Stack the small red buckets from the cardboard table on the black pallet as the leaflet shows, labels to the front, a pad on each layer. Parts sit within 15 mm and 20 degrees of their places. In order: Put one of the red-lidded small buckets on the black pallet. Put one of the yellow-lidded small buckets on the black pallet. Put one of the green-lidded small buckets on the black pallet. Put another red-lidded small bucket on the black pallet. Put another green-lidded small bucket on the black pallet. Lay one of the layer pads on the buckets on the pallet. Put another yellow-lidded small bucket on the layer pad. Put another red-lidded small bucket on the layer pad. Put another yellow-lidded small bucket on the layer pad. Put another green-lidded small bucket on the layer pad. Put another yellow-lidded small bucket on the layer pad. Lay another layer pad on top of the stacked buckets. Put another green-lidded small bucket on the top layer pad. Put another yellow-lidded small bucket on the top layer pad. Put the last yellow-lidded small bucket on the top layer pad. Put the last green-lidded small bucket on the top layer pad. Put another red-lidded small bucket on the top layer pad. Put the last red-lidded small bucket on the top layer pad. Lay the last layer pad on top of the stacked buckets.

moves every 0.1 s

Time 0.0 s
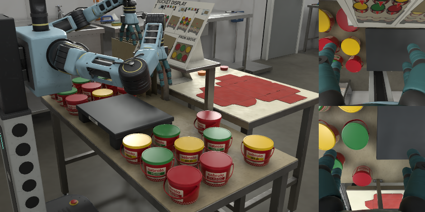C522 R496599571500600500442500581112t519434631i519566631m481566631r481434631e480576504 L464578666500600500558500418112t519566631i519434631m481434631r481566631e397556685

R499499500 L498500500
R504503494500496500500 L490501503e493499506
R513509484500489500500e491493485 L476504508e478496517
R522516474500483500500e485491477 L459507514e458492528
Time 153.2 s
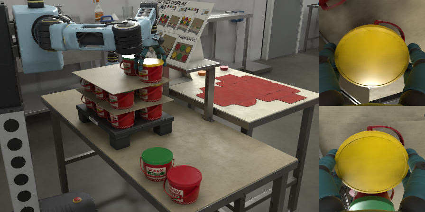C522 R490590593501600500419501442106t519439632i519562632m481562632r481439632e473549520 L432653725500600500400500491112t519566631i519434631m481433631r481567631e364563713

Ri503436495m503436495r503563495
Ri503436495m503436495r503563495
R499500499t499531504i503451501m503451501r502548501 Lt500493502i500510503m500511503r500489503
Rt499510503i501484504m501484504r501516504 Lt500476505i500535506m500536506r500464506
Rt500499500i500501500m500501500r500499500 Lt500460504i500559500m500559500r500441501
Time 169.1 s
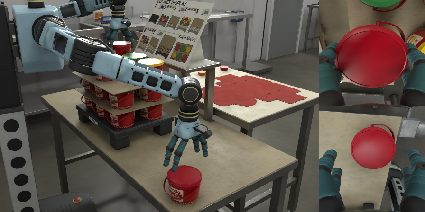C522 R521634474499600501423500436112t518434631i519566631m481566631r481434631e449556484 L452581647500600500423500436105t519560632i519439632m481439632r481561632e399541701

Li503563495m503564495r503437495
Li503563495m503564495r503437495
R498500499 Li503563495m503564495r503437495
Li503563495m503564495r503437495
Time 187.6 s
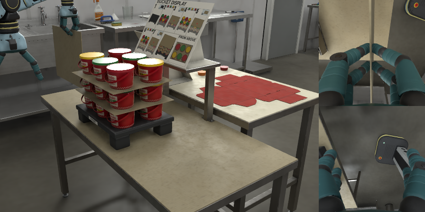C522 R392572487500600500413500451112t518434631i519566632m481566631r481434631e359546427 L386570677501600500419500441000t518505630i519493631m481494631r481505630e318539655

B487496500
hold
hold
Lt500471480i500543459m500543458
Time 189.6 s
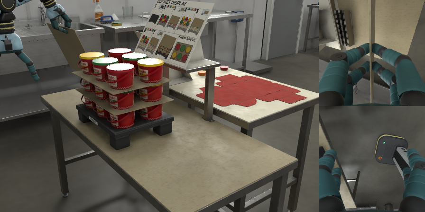C522 R391572486500600500413500451112t518434631i519566632m481566631r481434631e356546425 L383566673537589527428546448000t519505630i519493631m481494631r481505630e292543662

L492491492515500479500t500472481
L492492492515500480500
L492492491515500480500
L493492491514500480500
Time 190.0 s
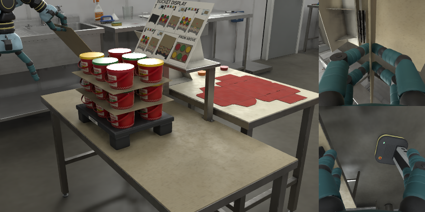C522 R391572486500600500413500451112t518434631i519566632m481566631r481434631e356546425 L381563671556572542442569458000t519505630i519493631m481494631r481505630e280546663

L495493489514500479500
L497494486515500479500
L501496480515500479500
L507497473515501479500
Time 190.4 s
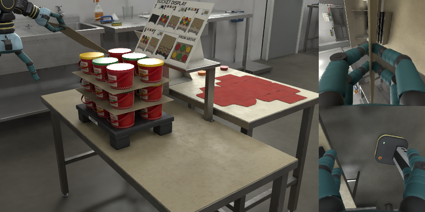C522 R391572486500600500413500451112t518434631i519566632m481566631r481434631e356546425 L381561666570549552461587471000t519505630i519493631m481494631r481505630e272547663

L515501463515501480500
L523504454514501480500
L530507445513500482500e557511501
L534509440511500484500e568513497
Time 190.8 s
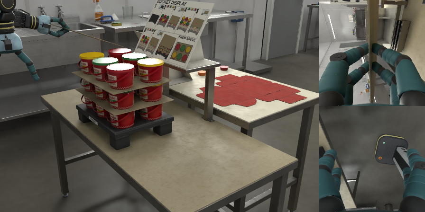C522 R391572486500600500413500451112t518434631i519566632m481566631r481434631e356546425 L389562652578525558480597485000t519505630i519493631m481494631r481505630e281550664

L537510438509500487500e577514489
L538511438507501490500e577517481
L539512438506501492500e576517473
L539513438506500492500t500472482i500543458m500543457e573516466
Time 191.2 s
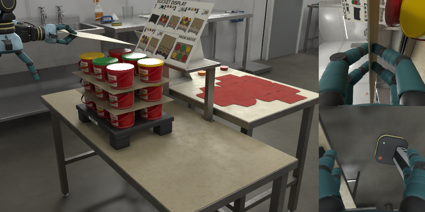C522 R391572486500600500413500451112t518434631i519566632m481566631r481434631e356546425 L402566632580511559491599493000t519505630i519493631m481494631r481505630e306555659

L539513438505500493500
L539513439505500493500
L539513439505501493500
L539514440505501493500e549513446
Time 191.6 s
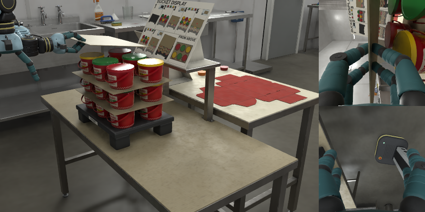C522 R391572486500600500413500451112t518434631i519566632m481566631r481434631e356546425 L416570612580501560499600499000t519505630i519493631m481494631r481505630e328561644

L538514440505501493500
L539513440505501493500
L539513440505501494500
L538513442505501494500e527510429
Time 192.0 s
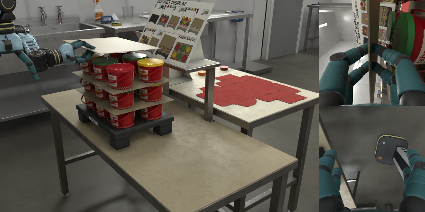C522 R391572486500600500413500451112t518434631i519566632m481566631r481434631e356546425 L430574592579491560507600505000t519505630i519493631m481494631r481505630e342565623

L535512447505501494500
L530511455504501495500
L519507470
hold
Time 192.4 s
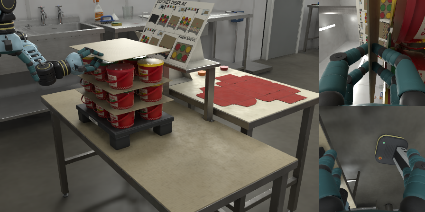C522 R391572486500600500413500451112t518434631i519566632m481566631r481434631e356546425 L439577577579484560513599509000t519505630i519493631m481494631r481505630e347568602

hold
L500500502
hold
hold
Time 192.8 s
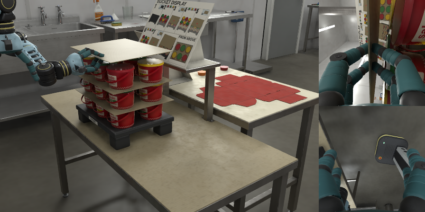C522 R391572486500600500413500451112t518434631i519566632m481566631r481434631e356546425 L440578577579485559513599509000t519505630i519493631m481494631r481505630e347568601

hold
hold
hold
L498499503
L498499503501500499500t500473483i500543457m500544456
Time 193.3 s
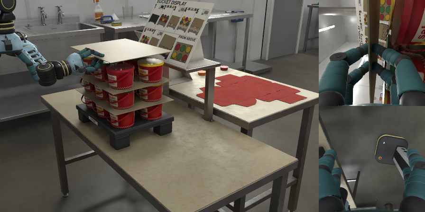C522 R391572486500600500413500451112t518434631i519566632m481566631r481434631e356546425 L440578577579485559512599509000t519505630i519493631m481494631r481505630e347568601

hold
hold
hold
L499506501497500504500
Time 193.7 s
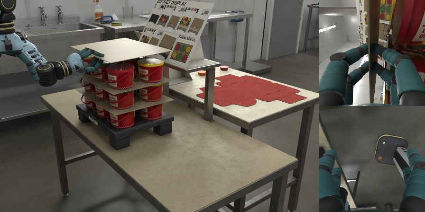C522 R391572486500600500413500451112t518434631i519566632m481566631r481434631e356546425 L440578577579484559513599510000t519505630i519493631m481494631r481505630e347568601

L499513501495500507500
L499518501494500509500
L499518501495500507500
L499516500
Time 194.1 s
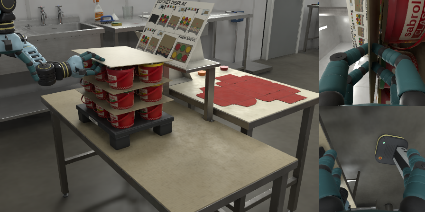C522 R391572486500600500413500451112t518434631i519566632m481566631r481434631e356546425 L440583577580494560505600504000t519505630i519493631m481494631r481505630e346570601

L498513500
hold
L498503501
hold
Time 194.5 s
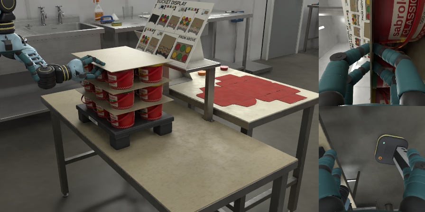C522 R391572486500600500413500451112t518434631i519566632m481566631r481434631e356546425 L440586577580495560504600503000t519505630i519494630m481494631r481505630e346571600

L499500501499500501500
hold
hold
hold
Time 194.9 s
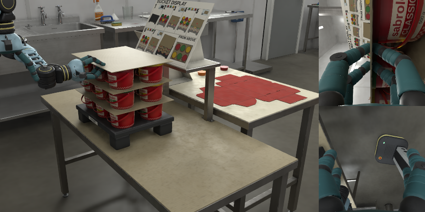C522 R391572486500600500413500451112t518434631i519566632m481566631r481434631e356546425 L440587577580496560503600502000t519505631i519494630m481494631r481505630e346571600

Lt500485493i500527483m500527482r500476485
Lt500499500i500499500m500499500r500499500
Lt500502500i500498500m500498500r500502500
Lt500504500i500496500m500496500r500504500
Lt500510499i500492499m500492499r500510499
Lt500511500i500491500m500491500r500511500
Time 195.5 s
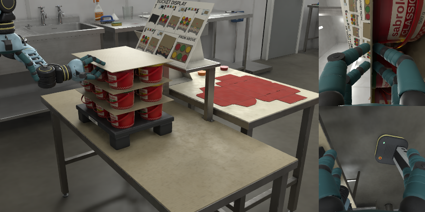C522 R391572486500600500413500451112t518434631i519566632m481566631r481434631e356546425 L440587577580497560503600502005t519510631i519489631m481489631r481510630e346571600

Lt500507500i500494500m500493500r500508500
Lm500497500r500503500
L492499496r500500501
L481499489e500499501
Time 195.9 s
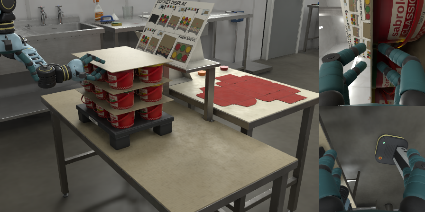C522 R391572486500600500413500451112t518434631i519566632m481566631r481434631e356546425 L440587577580497560503600502018t519517631i519483631m481483631r481517631e346571601

L469499481
L461499475
L464499477
L476499485
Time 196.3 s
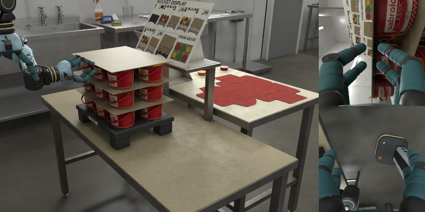C522 R391572486500600500413500451112t518434631i519566632m481566631r481434631e356546425 L429586570581497559503600502018t519517631i519483631m481483631r481517631e346572601

hold
hold
hold
hold
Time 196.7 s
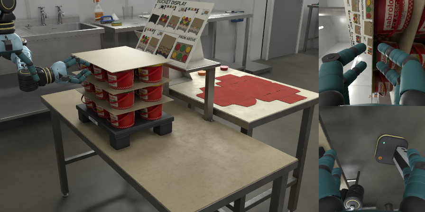C522 R391572486500600500413500451112t518434631i519566632m481566631r481434631e356546425 L427586568580497560503600502018t519517631i519483631m481483631r481517631e345573601

L487499505500496499500t500506500i500494500m500494500r500507500
L476499511500492499500t500518500i500482500m500482500r500518500
L463500519500487500500t500529500i500471500m500471500r500529499
L455499525500483500500t500535500i500463500m500463500r500537499e481538507
